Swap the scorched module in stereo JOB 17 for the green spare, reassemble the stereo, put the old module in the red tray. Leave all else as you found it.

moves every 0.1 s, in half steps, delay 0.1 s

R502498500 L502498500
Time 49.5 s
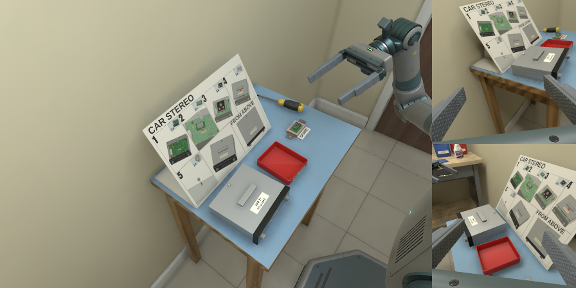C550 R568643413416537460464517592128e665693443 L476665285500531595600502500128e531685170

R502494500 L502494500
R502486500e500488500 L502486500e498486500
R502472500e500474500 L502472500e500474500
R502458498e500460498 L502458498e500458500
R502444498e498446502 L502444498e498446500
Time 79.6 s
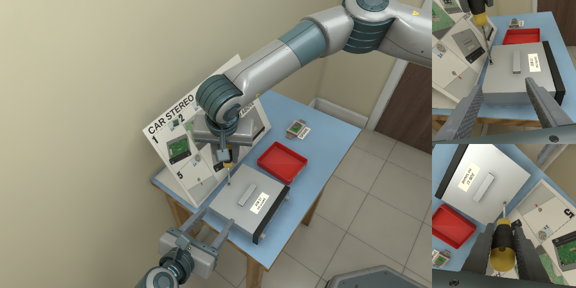C550 R497657366497597523400498493033e573579395 L489680336541547578588500453070e515662219

R507502505502342500500
R505502505502348500500
R505502505502354500500
R505502503502388500500
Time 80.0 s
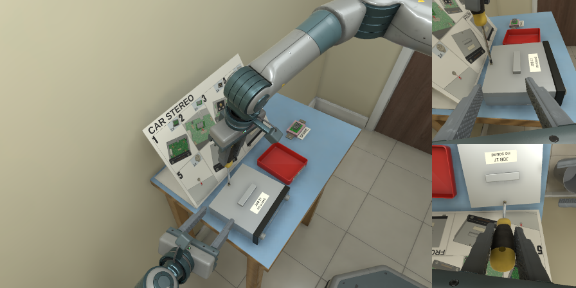C550 R498657366481597513439498421033e581580407 L489680336541547578588500453070e515662219

R505502503502430502500
hold
hold
R502502502500498500500
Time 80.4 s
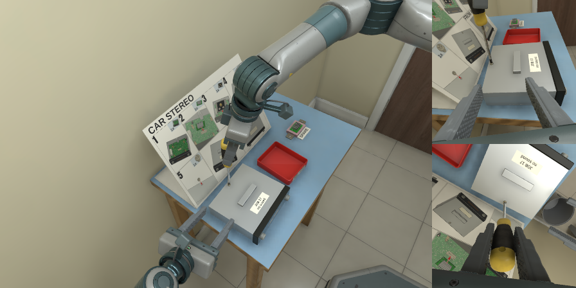C550 R498657366477597504475498403033e584581410 L489680336541547578588500453070e515662219

hold
hold
R502492502
R502482502500508500500
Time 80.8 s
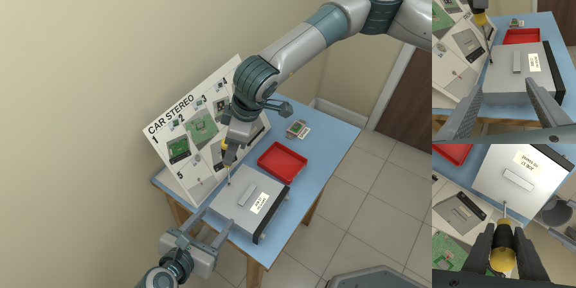C550 R498657366477597504476498403033e584582410 L489680336541547578588500453070e515662219

R502474500500544500500
R502470500502584500500
R501478496502620500500
R499484496502642500500
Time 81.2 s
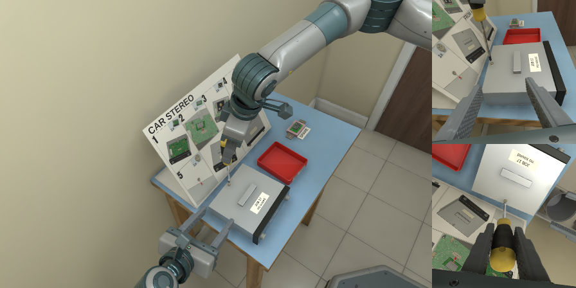C550 R498654367479597510451499413033e581578406 L489680336541547578588500453070e515662218

R500492498500652500500
R500494500500658502500
R500496500502658502500
R500496500502660502500
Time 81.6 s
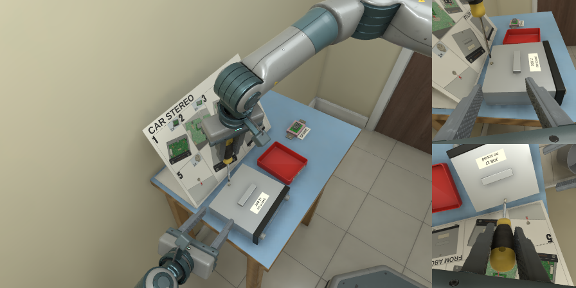C550 R497653366494597522403499476033e573577394 L489681336541547578588500453070e515662219

R500496500502660502500
R500496502502660502500
R500496502502658502500
R501494504502658502500
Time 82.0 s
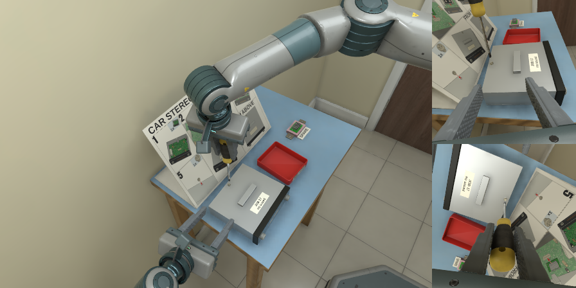C550 R496652366513597519419499559033e567580384 L489681336541547578588500453070e515662219

R503496504502658502500
R503496504500660500500
R505496503500658500500
R505496505500656500500
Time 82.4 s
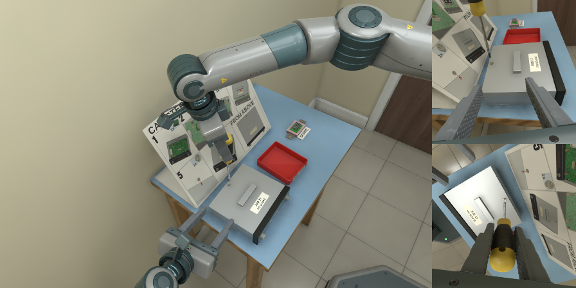C550 R496652367523597503492499600033e565584381 L489680336541547578588500453070e515662219

R507496505500652500500e525498551
R506496503500648500500
R506496503500646500500
R506496503500644500500
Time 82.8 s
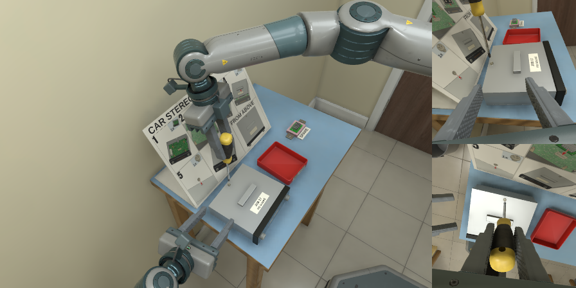C550 R496652367518597485568499574033e570582391 L489680336541547578588500453070e515661218

R506496503500642500500e555480577
R508494501498638500500
R508494499498634500500
R508496499498606500500
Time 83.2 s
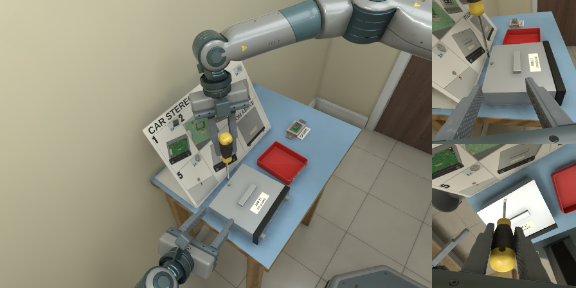C550 R497652368502597478600499506033e580578404 L489680336541547578588500453070e515661218

R506496499498566500500
R506498499
hold
hold
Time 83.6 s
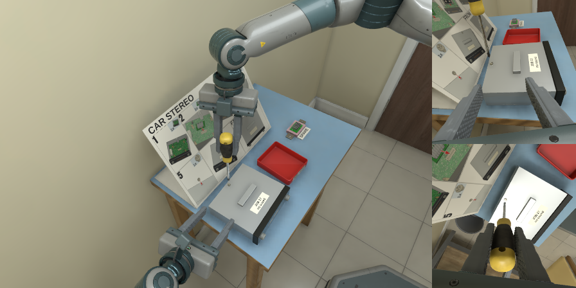C550 R497652368494597478595499469032e583576407 L489681336541547578588500453070e515661218

hold
R504508499498500498500
R504518499
R504524499
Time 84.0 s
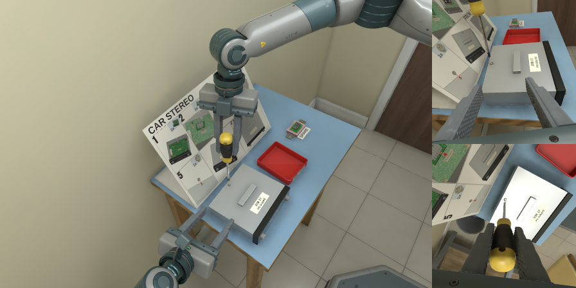C550 R497653367494597477595498469033e583577407 L489680336541547578588500453070e515661218

R502522500
R504518499
R504514499498494500500
R502508500500460500500
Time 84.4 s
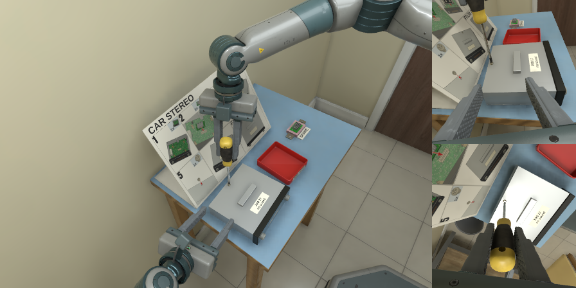C550 R497656367494597477595498469033e582579407 L489680336541547578588500453070e515661218

R502504502500422500500
R500502500500390498500
R500500500500372500500
R502500498498364500500
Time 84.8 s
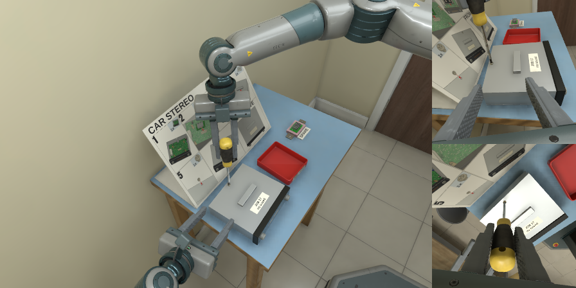C550 R496657368507597477598497518033e576583400 L489681336541547578588500453070e515661218

R504500497498360500500
R504500497498356500500
R503500495498354500500
R505500495500350500500
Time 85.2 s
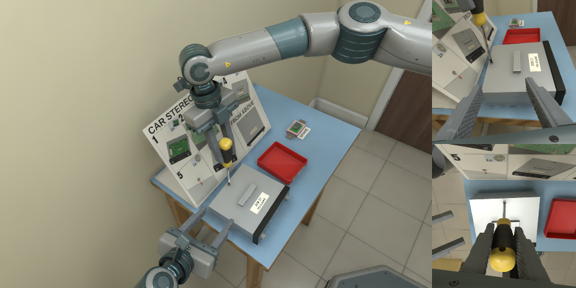C550 R496657367520597488558498581032e567585386 L489681336541547578588500453070e515661218

R506500497500346498500
R506500497500342498500
R506500499500340498500
R508500499500340498500
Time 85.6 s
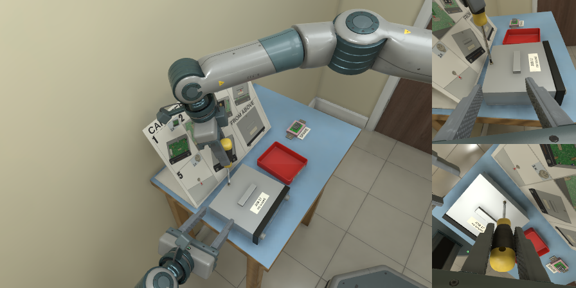C550 R496657366522597507478498597032e564584380 L489680336541547578588500453070e515661219

R508500501500340498500
R508500501502342498500
R506500501502340498500
R506502503502340500500
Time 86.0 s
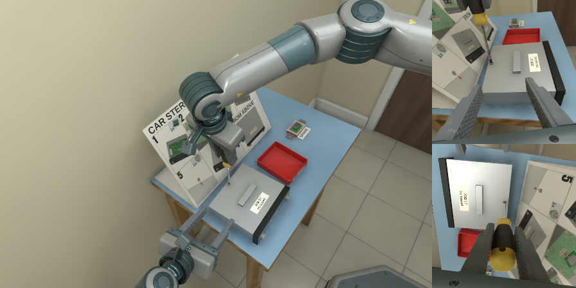C550 R497657366509597522411498546033e568580387 L489680336541547578588500453070e515661219

R506500503502340500500e542500571
R506500503502340500500
R506500503502340500500
R506500503500342500500
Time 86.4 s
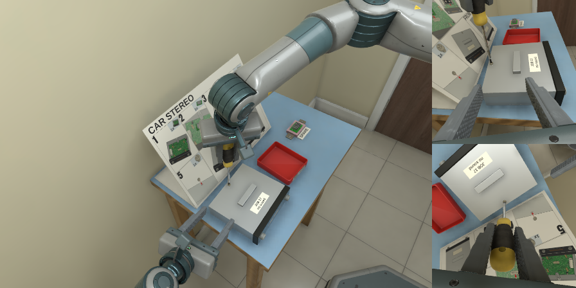C550 R497657366489597521408498462033e575580399 L489680336541547578588500453070e515661219

R505500503500348500500
R505500503500354500500
R505500503500388502500
R504500501500430502500
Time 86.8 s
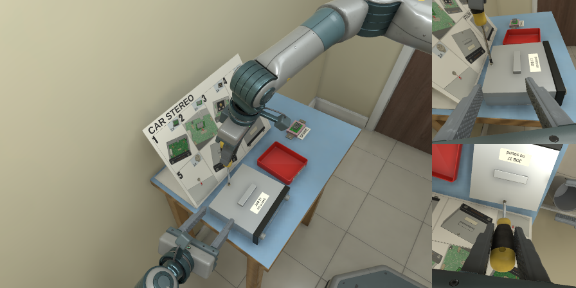C550 R498657367477597507462497408032e583582409 L489680336541547578588500453070e515661219

hold
hold
hold
hold
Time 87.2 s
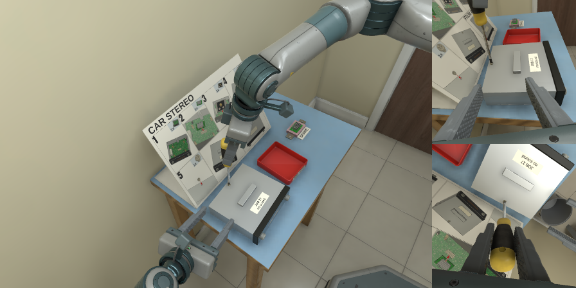C550 R498657366476597504475498403032e585582411 L489680336541547578588500453070e515661219

R502490502
R502480500500508500500
R502472500500542500500
R502470498500584500500e471468462
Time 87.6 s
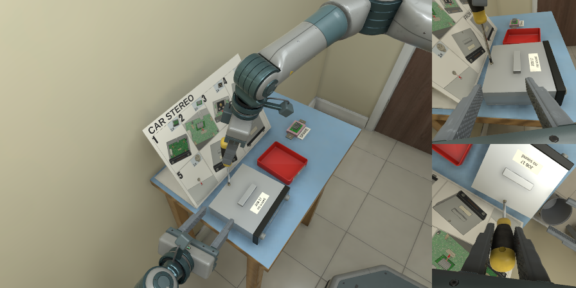C550 R498655367477597505470498405032e584581410 L489681336541547578588500453070e515661219

R502478498500620500500
R500486498502642500500
R500490498502652500500
R500494498502658502500
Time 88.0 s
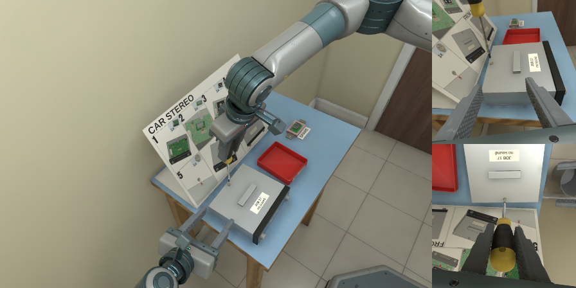C550 R497652366486597519416498446032e577577401 L489680336541547578588500453070e515661218

R500494500502660502500
R500494500502660502500
R500496500502660502500
R500496500502658502500
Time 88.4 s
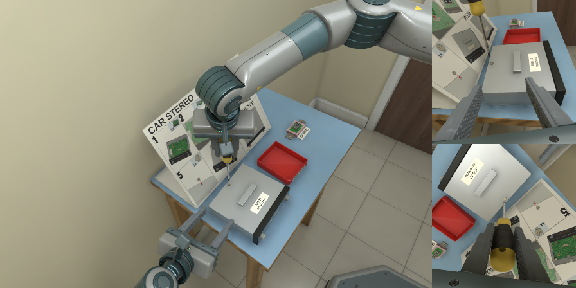C550 R496652366506597523404499530032e569578388 L489680336541547578588500453070e515661219

R502496502502658502500
R503496504502658502500
R503496504502660502500
R503496504500660502500
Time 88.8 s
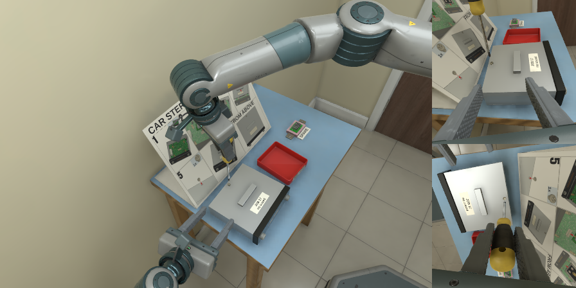C550 R496652366522597511461498592032e565582380 L489680336541547578588500453070e515661219

R505496503500658502500
R505496505500654500500
R507496505500652500500e520492544
R506496503500648500500e532476558
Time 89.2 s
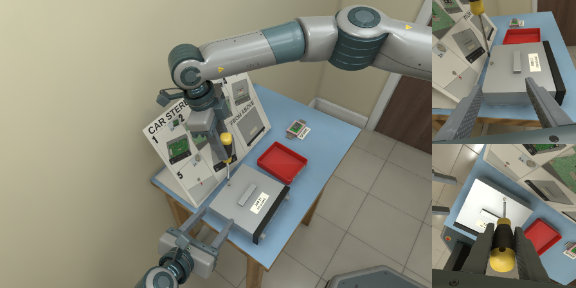C550 R496652367522597492543498590032e566584384 L489681336541547578588500453070e515661219

R506496503500646500500
R508494501498644500500
R508496501498642500500
R508496501498638500500e554468571
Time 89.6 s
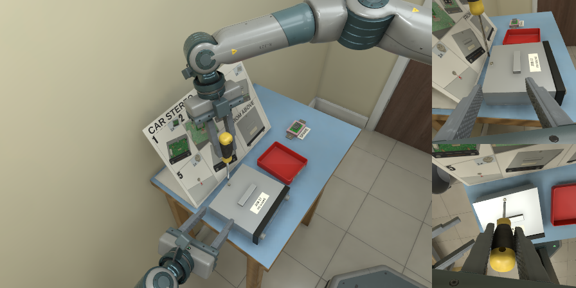C550 R496651367509597479594498533032e574578397 L489680336541547578588500453070e515661218

R508494501498634498500
R508496499498606498500
R506496499498566500500
hold
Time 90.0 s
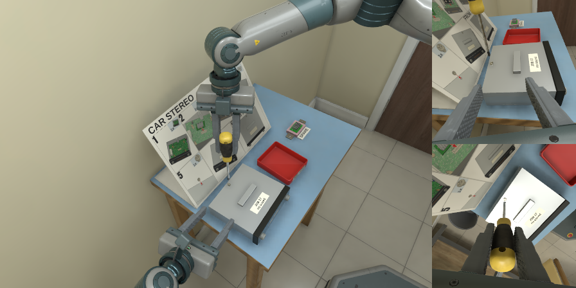C550 R497651367495597477596498473032e582572406 L489680336541547578588500453070e515661218

hold
hold
hold
R504508499498502498500
R506518499
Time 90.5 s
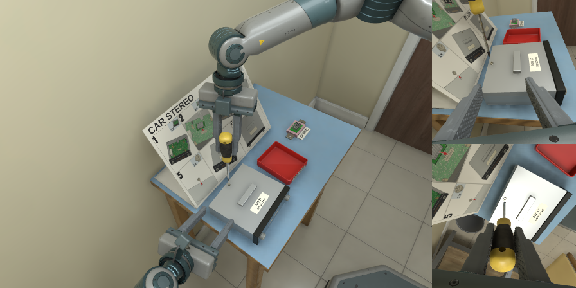C550 R497651367494597477595498469032e583572406 L489680336541547578588500453070e515661218

R504524499
R504522501
R504518501
R504514499498494502500
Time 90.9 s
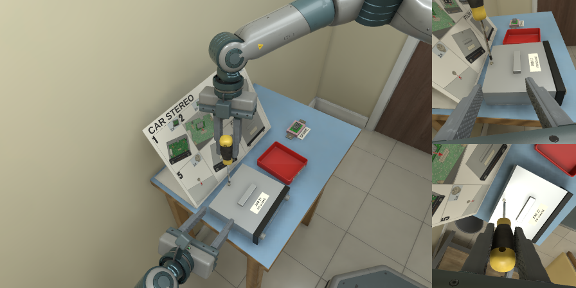C550 R497655367495597476595497468032e582575406 L489681336541547578588500453070e515661218

R502508500498460502500e480540487
R500504500500420500500
R500502500500388500500
R500502498500372498500
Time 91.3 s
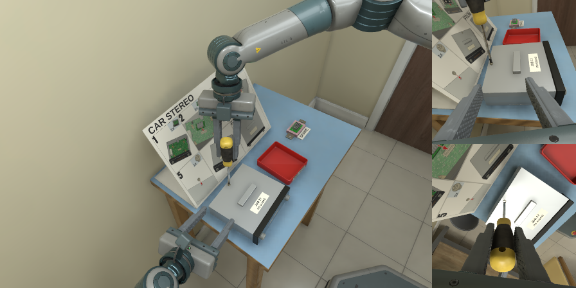C550 R497656368500597475600498492032e578580403 L489680336541547578588500453070e515661218

R502502498500364500500
R504502497500360500500
R506500497500356500500
R506500497500350500500
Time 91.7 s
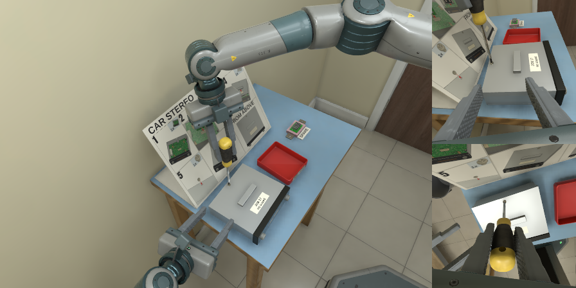C550 R496656367517597482580497561032e569584389 L489681336541547578588500453070e515661218

R506500497500346498500
R506500497500342498500
R506500497500340498500
R506498499500340498500
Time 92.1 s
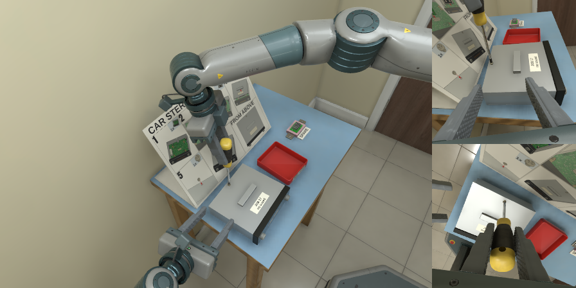C550 R496657367524597500509498600032e564584380 L489681336541547578588500453070e515661219

R506498499502340498500
R508498501502340498500
R508498501502340498500e524468539
R508500503502342498500e532478554
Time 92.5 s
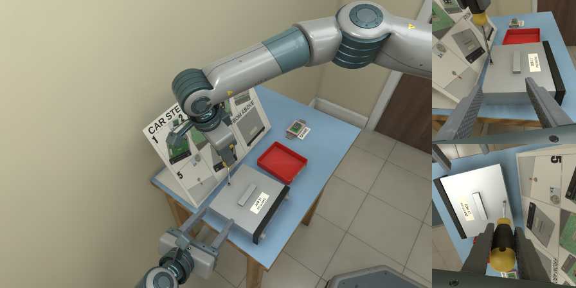C550 R496657366515597519429497571032e567580384 L489680336541547578588500453070e515662219

R506500503502342500500e537486564
R506500503502342500500
R506500503502340500500
R506500501502340500500
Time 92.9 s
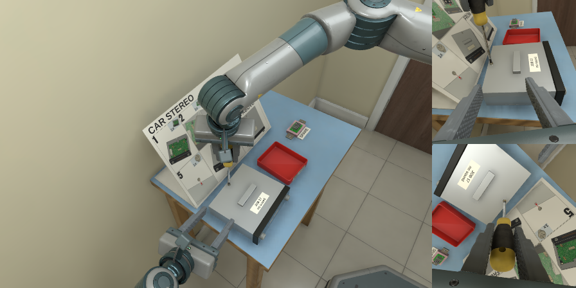C550 R497657366495597524400497492032e574577395 L489680336541547578588500453070e515662219

R506498501502342500500
R504498501502348500500
R505498503500356500500
R505498503500392500500
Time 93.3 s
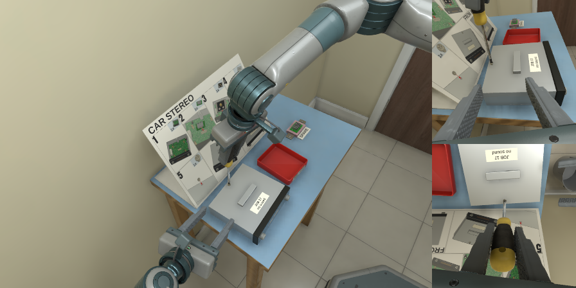C550 R497656366478597513440497420032e582578408 L489680336541547578588500453070e515662219

R504498501500434500500
hold
hold
hold
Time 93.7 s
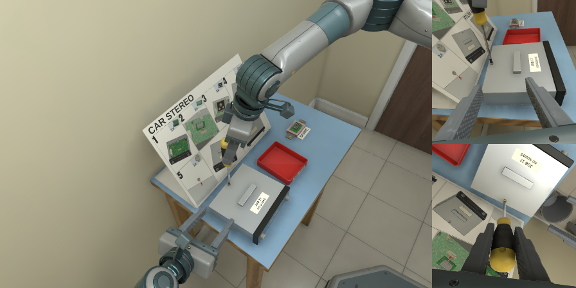C550 R498656367475597504474497403032e585580411 L489680336541547578588500453070e515662218

hold
R504490499
R504482499500508500500
R504474499500542498500
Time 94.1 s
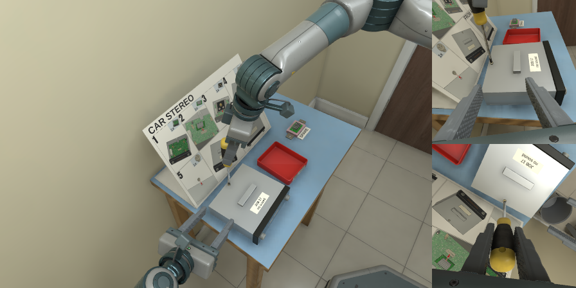C550 R498656367475597504475497403032e585580411 L489681336541547578588500453070e515662218

R502472498500582500500
R502478498500620500500
R499486496502642500500e443476425
R500490498502652500500e438484416
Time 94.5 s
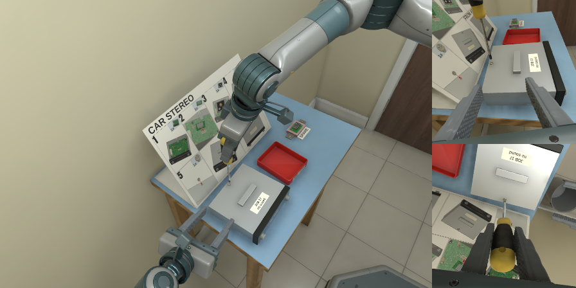C550 R498653366480597513436497423032e580575404 L489680336541547578588500453070e515662218

R500494500502658500500e437494412
R500494500502658502500
R500496502502660502500
R500496502502660502500
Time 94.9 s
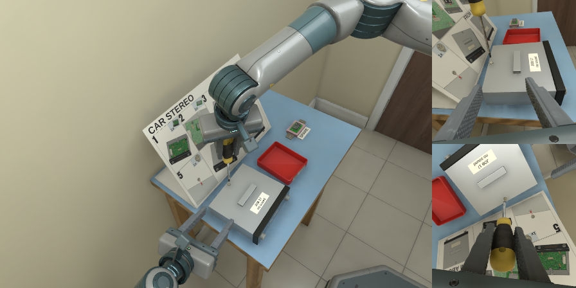C550 R497652366498597524400498497032e571575390 L489681336541547578588500453070e515661219

R500496502502660502500
R500496502502658502500
R500496502502658502500
R502496502502658500500
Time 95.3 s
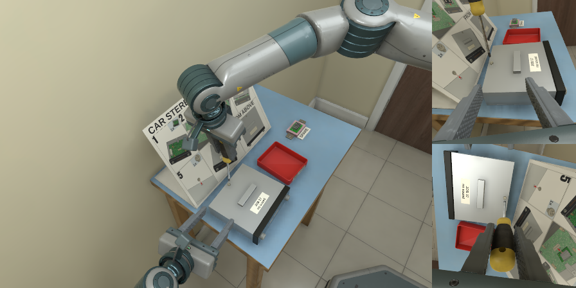C550 R496652366518597518434498575032e565579381 L489681336541547578588500453070e515661219

R505496503502660500500
R505496503502658500500
R506496503502656500500
R506496503500652502500e521500554
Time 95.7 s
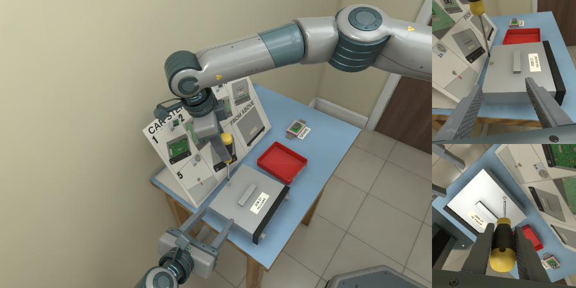C550 R496652367525597499514497599032e565583380 L489681336541547578588500453070e515661219

R506494503500648500500
R506494503500646500500
R506494503498644500500
R508496501498642500500e560476587
